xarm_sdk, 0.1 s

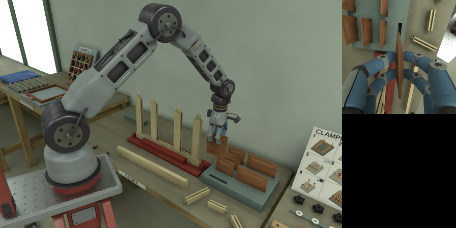R 178 -600 258, 0 0 -100, -54 84 0, 9, tips 19 -12 146, 18 13 146, -18 13 147, -18 -12 147. Base. Camera -582 21 872, 79 -41 -45, -45 -89 1
arm.set_servo_cartesian([178.5, -600.2, 257.7, -180.0, -0.2, -147.6])
arm.set_gripper_position(59)
arm.move_thumb(18.6, -11.5, 146.0)
arm.move_index(18.4, 13.3, 145.8)
arm.move_middle(-18.4, 12.8, 146.6)
arm.move_ring(-18.4, -11.9, 146.6)
base.move(0.0, 0.0, 0.0)

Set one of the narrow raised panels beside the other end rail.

arm.set_servo_cartesian([212.4, -578.7, 295.7, -180.0, -0.2, -134.6])
arm.set_gripper_position(0)
arm.move_thumb(18.8, -1.4, 141.9)
arm.move_index(18.4, -1.3, 139.3)
arm.move_middle(-18.4, -4.9, 138.7)
arm.move_ring(-18.4, 6.1, 138.8)
base.move(0.2, 0.1, 0.0)
